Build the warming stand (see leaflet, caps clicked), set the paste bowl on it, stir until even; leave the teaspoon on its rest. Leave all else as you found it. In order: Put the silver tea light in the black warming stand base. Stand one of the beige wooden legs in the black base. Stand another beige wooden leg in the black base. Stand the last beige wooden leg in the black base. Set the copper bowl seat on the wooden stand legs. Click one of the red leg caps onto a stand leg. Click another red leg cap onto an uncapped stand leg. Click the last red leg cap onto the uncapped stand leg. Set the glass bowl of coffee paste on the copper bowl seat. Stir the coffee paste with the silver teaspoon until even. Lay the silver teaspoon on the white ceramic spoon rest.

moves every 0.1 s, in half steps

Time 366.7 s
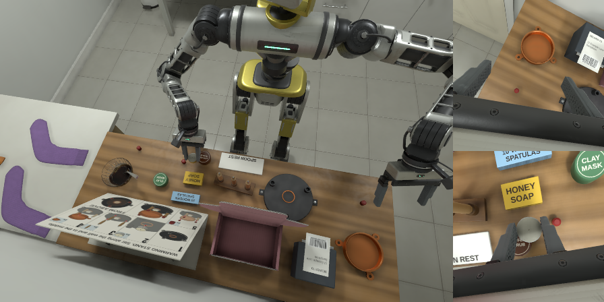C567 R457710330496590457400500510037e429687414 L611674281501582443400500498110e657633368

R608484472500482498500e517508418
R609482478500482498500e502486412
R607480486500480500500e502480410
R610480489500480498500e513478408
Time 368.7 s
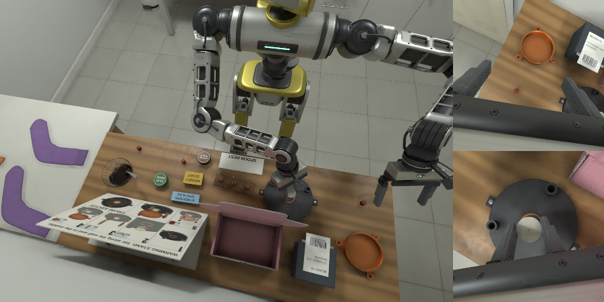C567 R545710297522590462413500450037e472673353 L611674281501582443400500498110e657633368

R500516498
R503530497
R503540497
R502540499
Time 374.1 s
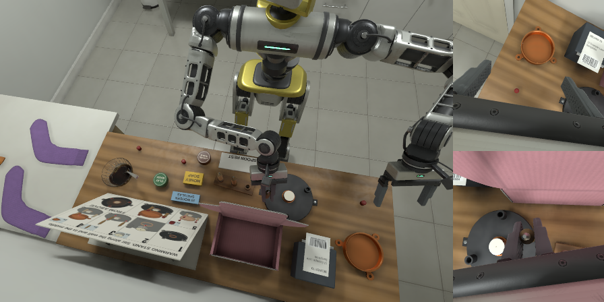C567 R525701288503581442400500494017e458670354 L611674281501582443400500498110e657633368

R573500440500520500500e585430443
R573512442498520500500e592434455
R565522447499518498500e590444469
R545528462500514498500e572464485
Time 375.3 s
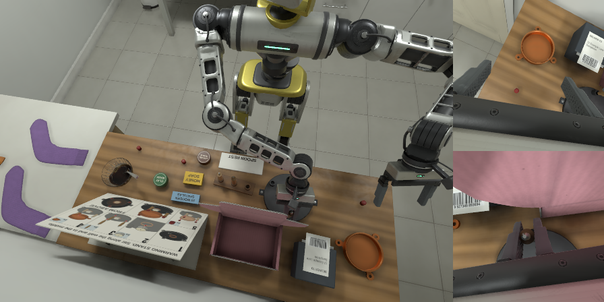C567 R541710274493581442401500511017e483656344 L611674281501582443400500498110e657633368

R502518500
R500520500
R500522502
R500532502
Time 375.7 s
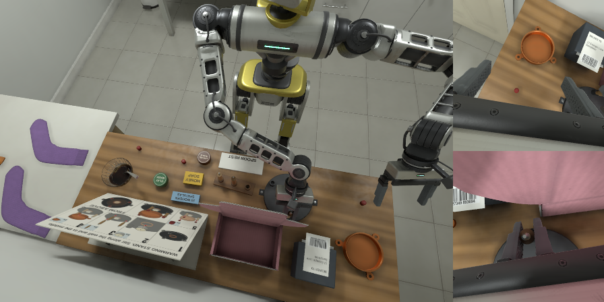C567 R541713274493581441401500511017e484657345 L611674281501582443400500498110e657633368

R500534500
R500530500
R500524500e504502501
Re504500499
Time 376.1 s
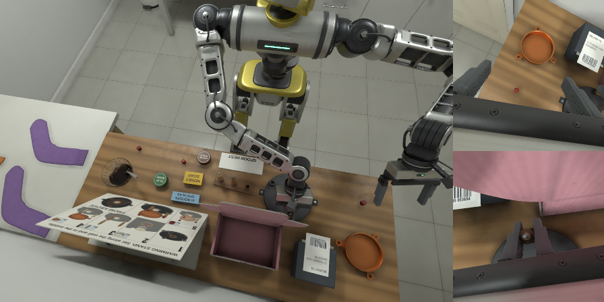C567 R541715274493580441401500511017e485658345 L611674281501582442400500498110e657633368

L501502496
R500512502
R500504502e499492496
Re499490496
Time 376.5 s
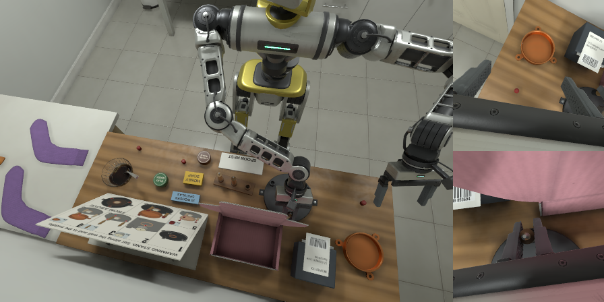C567 R541715274493581441401500511017e485657345 L611674281501582443400500498110e657633368

R501502502
hold
hold
R501502502500500500525
hold
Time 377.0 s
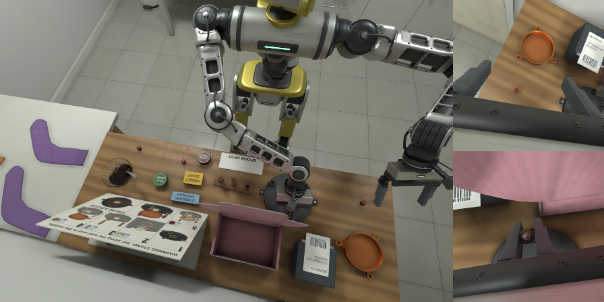C567 R541715274493581441401500511031e485656344 L611674281501582443400500498110e657633368

hold
hold
R499490498
R500474498
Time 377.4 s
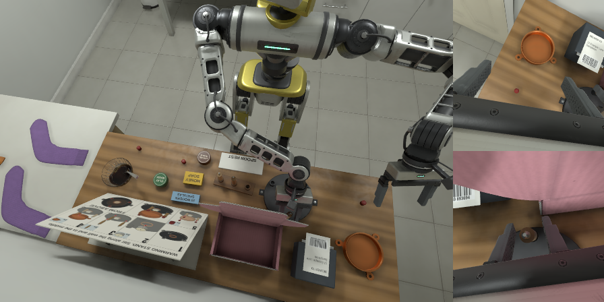C567 R541715274493581441401500511042e484656344 L611674281501582443400500498110e657633368

R500454500
R500436500
R489426512502494500500
R471426534506482501500
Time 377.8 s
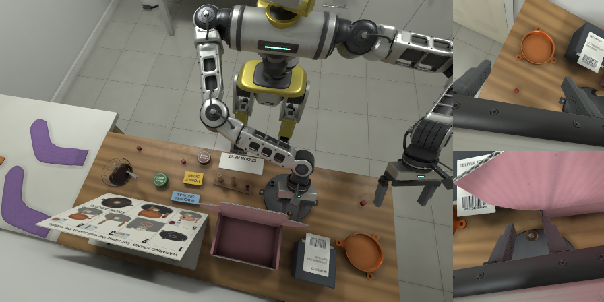C567 R540702275494581441400500509042e480650342 L611674281501582443400500498110e657633368

R451438554508472502500
R433460568508468502500
R422482571508468502500
R414496569508468502500
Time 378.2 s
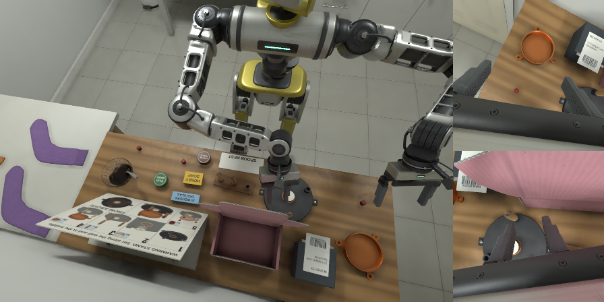C567 R528692288506584445401499488042e457646344 L611674281501582443400500498110e657633368

R411504566510468502500
R408510561510468502500
R405514556510468502500
R400516551508468502500
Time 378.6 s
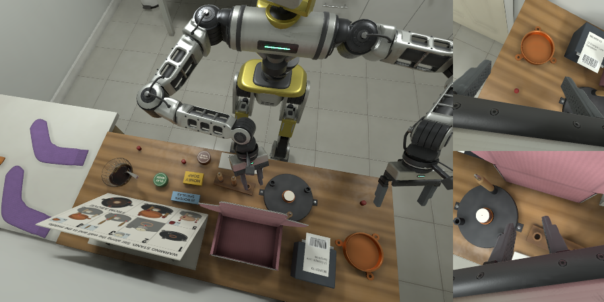C567 R508694301516587453406499465042e433645356 L611674281501582443400500498110e657633368

R400516545508470502500e409480580
R400518536508470502500e421480583
R413516527508474502500
R432514518506480501500
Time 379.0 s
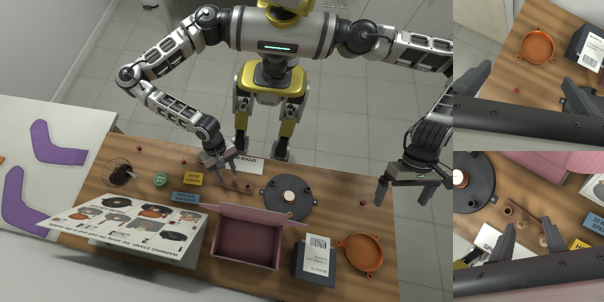C567 R488697309524589462416500446042e416642373 L611674281501582443400500498110e657633368

R456508509503486503500
R481504503
hold
hold
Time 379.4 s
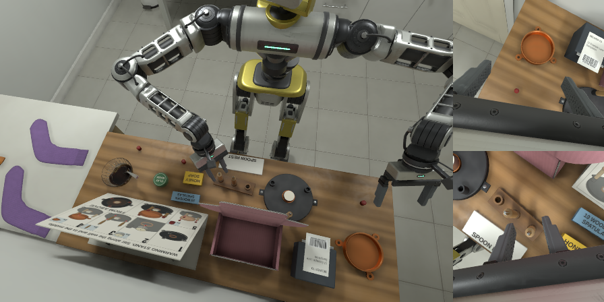C567 R482698311526590465419500441042e413641377 L611674281501582443400500498110e657633368

R501522502
R503544505
R502566507
R501574504
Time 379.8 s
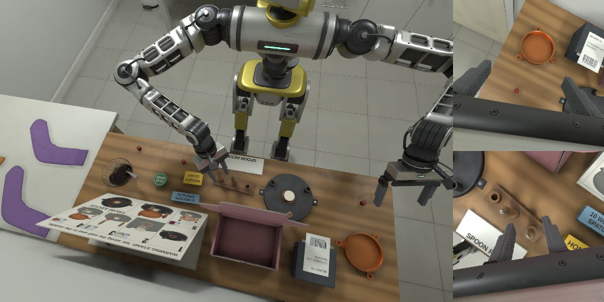C567 R482704311526590465419500441042e414645377 L611674281501582443400500498110e657633368

R501564502
R502542500
R500520500
hold
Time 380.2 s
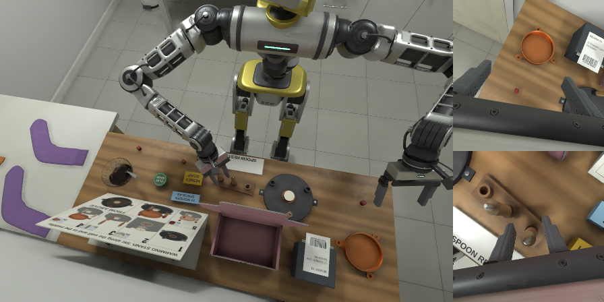C567 R483716312526590465419500441042e416650377 L611674281501582443400500498110e657633368

hold
R500500500500500500460
R500500500500500500460
R500500500500500500470
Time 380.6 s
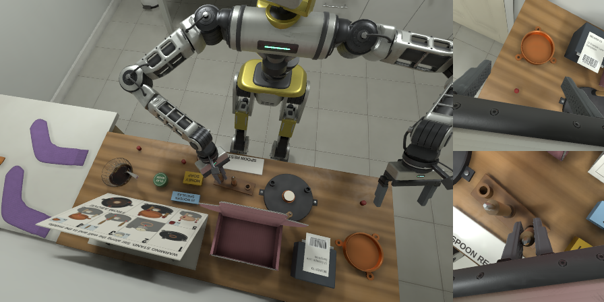C567 R483716312526590465419500441017e415650377 L611674281501582443400500498110e657633368

hold
R500498500
R500484500
R500468502e494480500
R503454511e491474504
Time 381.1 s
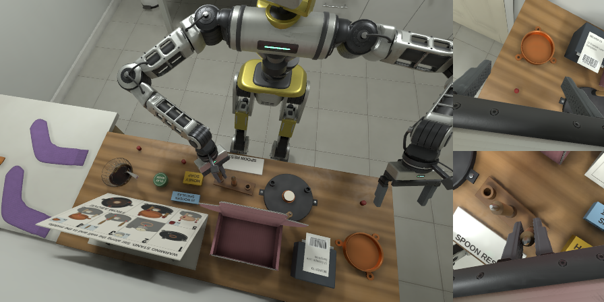C567 R483712312525590464419500441017e415648377 L611674281501582443400500498110e657633368

R511444523e490474506
R532438537
R553438542
R575446523
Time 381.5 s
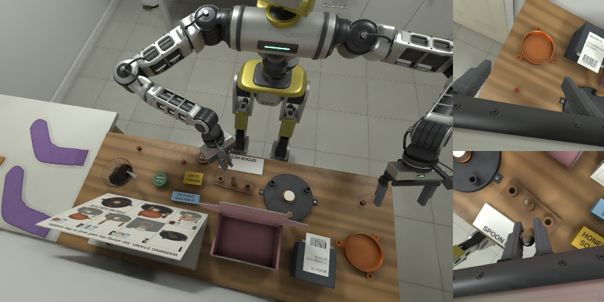C567 R491699319525590464419499441017e414643377 L611674281501582443400500498110e657633368

R587458498
R596474479
R597482467e575496418
R598492463
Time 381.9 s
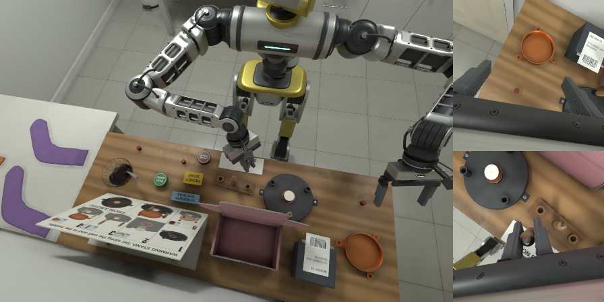C567 R511693314525590465419500441017e427643360 L611674281501582443400500498110e657633367

R598498463
R598504463
R598508465
R598514471
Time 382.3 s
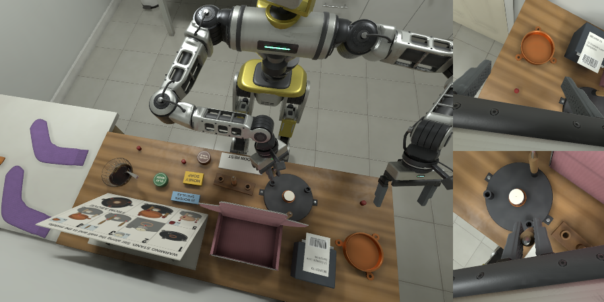C567 R532695307525590465419500441017e446645348 L611674281501582443400500498110e657633367

R599518476
R601522478
R598528480499502498500
R595534483
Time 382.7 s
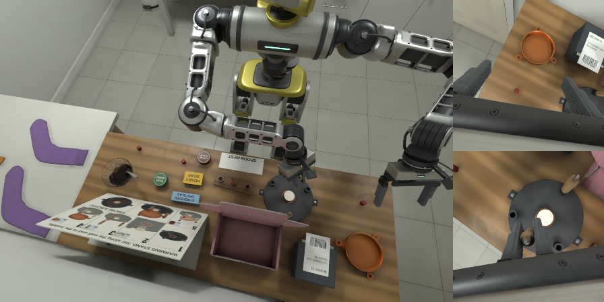C567 R553700302525590465419500442017e467648342 L611674281501582443400500498110e657633367

R586538487498500500500
R562540491
R534538494
R513524497
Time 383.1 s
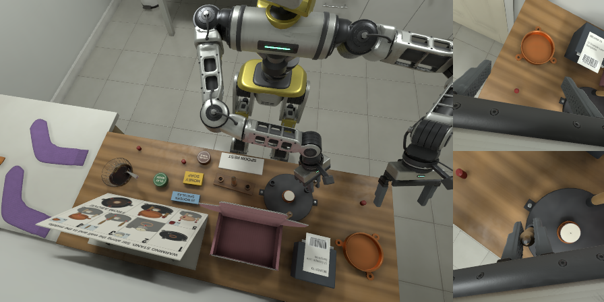C567 R565708301525590464419500442017e482652342 L611674281501582443400500498110e657633367

hold
hold
R498502500
hold
R498510500
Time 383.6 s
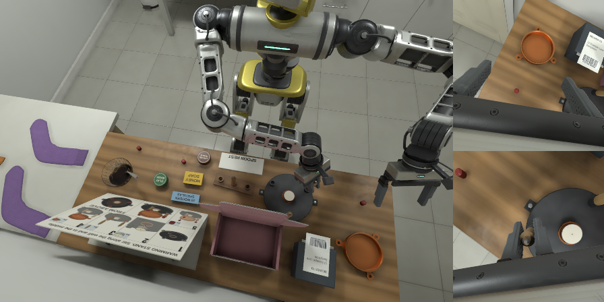C567 R565708301526590464419500441017e483652343 L611674281501582443400500498110e657633368

R498518500
R500520500
R500518500
R500520500
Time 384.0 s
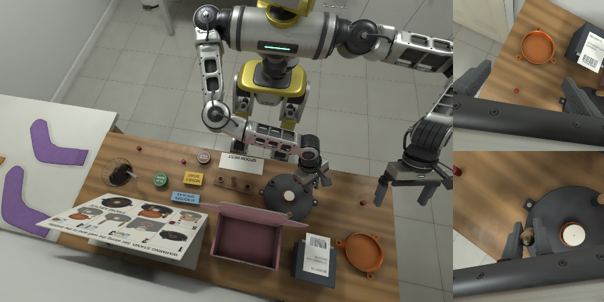C567 R565712301525590464419500442017e483654343 L611674281501582443400500498110e657633368

R500522500
R500528502
R500532502
R498530500
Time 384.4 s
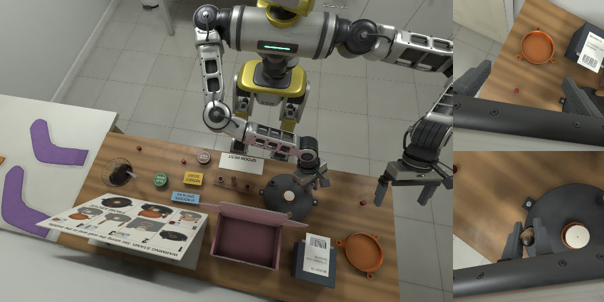C567 R565716301526590464419499441017e483656344 L611674281501582443400500498110e657633368

R498524500
hold
hold
R498514501
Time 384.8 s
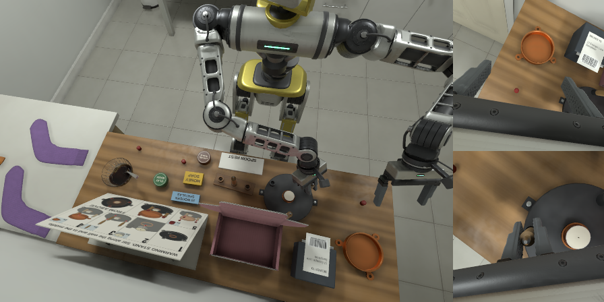C567 R565716301526589463419500441017e483656344 L611674281501582442400500498110e657633368

R498504501
R500502502
hold
hold
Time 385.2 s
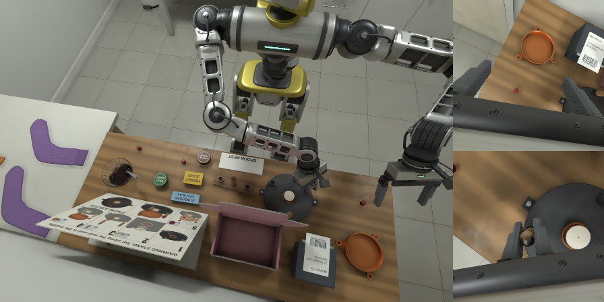C567 R565716301526590464419500441017e483656344 L611674281501582443400500498110e657633368

hold
R500502502502500500525
hold
hold
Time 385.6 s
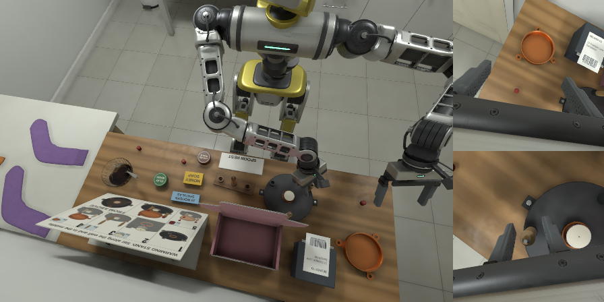C567 R565716301526590464419500441042e483656344 L611674281501582443400500498110e657633368

hold
R500496498
R500482498
R498464500
R498442500
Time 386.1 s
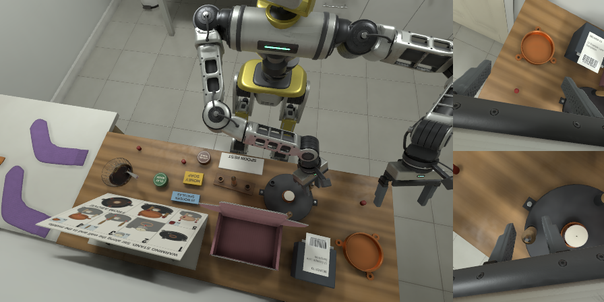C567 R565712301526590464419500441042e483654343 L611674281501582443400500498110e657633368

R496426501500502500500
R477418502500506500500
R450424504502508500500
R418444504502512500500e425468495
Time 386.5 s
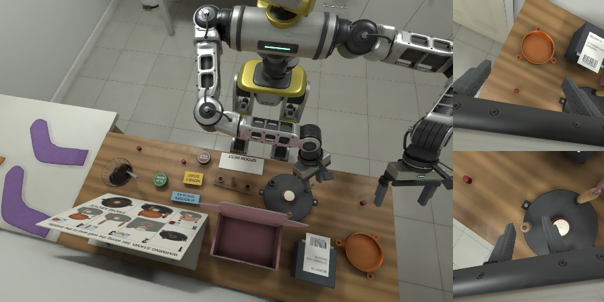C567 R562698301525590464417500444042e477647341 L611674281501582443400500498110e657633368

R397468507500516500500e408478503
R386486508500518500500
R384492510502518500500
R384498510502516500500
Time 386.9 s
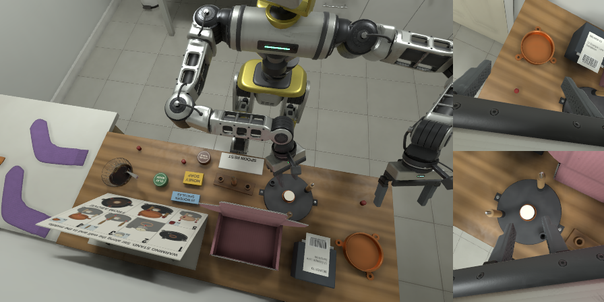C567 R537691303520590461411500455042e456643344 L611674281501582443400500498110e657633368

R384502510502516500500
R384506510501516502500
R384510510501518502500
R386516510502518500500
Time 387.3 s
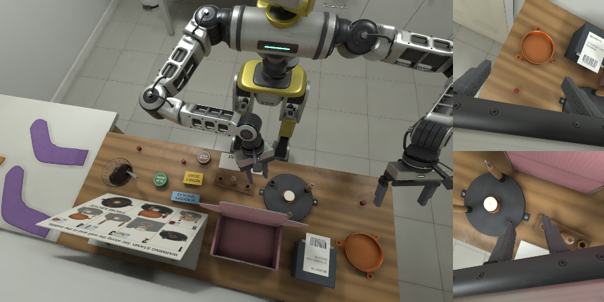C567 R512692305514590460406500466042e436644353 L611674281501582443400500498110e657633368

R395524508500516500500
R420530506500512500500
R449532506502508500500e469506531
R477520502e486498513
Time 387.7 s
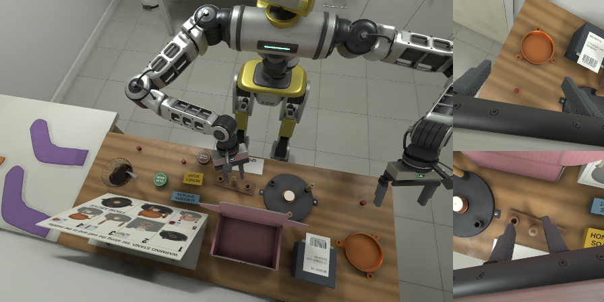C567 R495696307511590459403500475042e425645363 L611674281501582443400500498110e657633368

R492508500500502502500
hold
R502500500
R502502500
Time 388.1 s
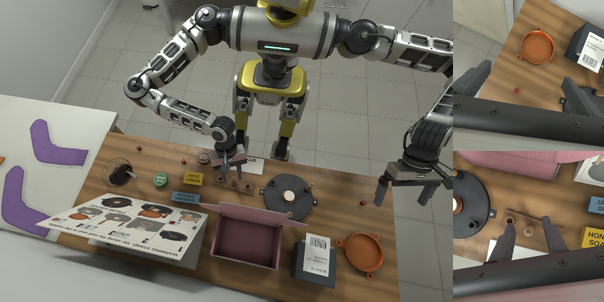C567 R493698307510590459403500476042e424645364 L611674281501582443400500498110e657633368

R504520501
R505544503
R505566503
R504574501
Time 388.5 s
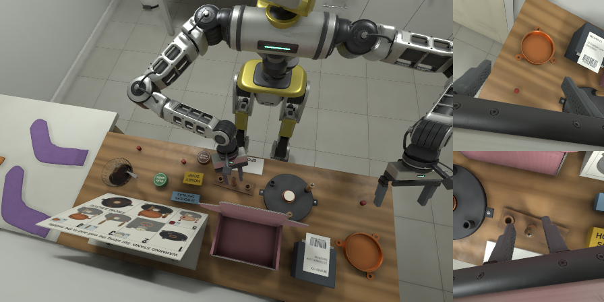C567 R494706307510591459403500476042e425649364 L611674281501582443400500498110e657633368

R502562500
R500540500
R500520500
hold
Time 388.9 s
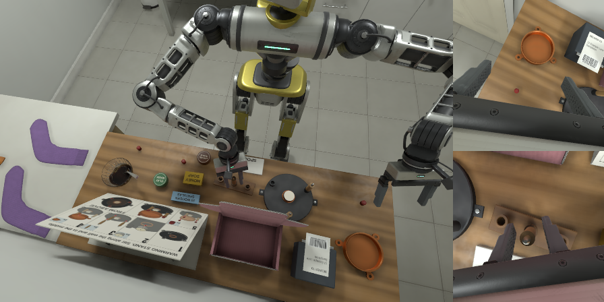C567 R494716307510591459403500476042e427654365 L611674281501582443400500498110e657633368

hold
hold
hold
R500498500500500500460
R500500500500500500460
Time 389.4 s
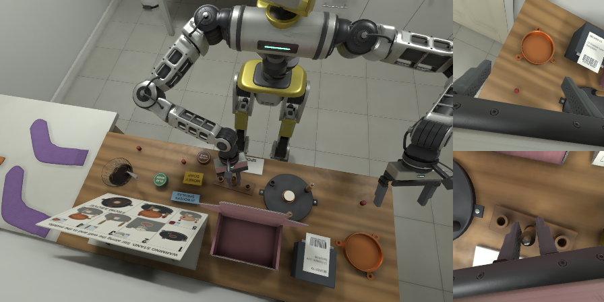C567 R495716307510591459403500476017e427654365 L611674281501582443400500498110e657633368

R500500500500500500476
hold
R500498500
R500484500
R500468500
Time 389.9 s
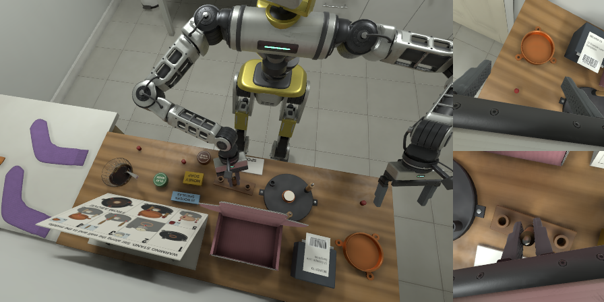C567 R495714307510590459403500476017e427654365 L611674281501582443400500498110e657633368

R510454501500498500500
R527446501500496500500e509472480
R558450498500492500500
R585462499500488500500
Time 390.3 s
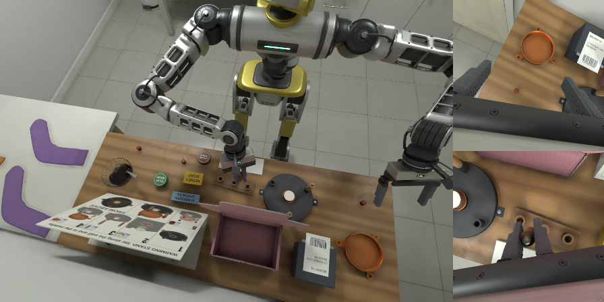C567 R501705307511590459404500473017e429649360 L611674281501582443400500498110e657633368

R601478499500488500500
R606490498500488500500
R603506500500488500500
R595518500500490500500
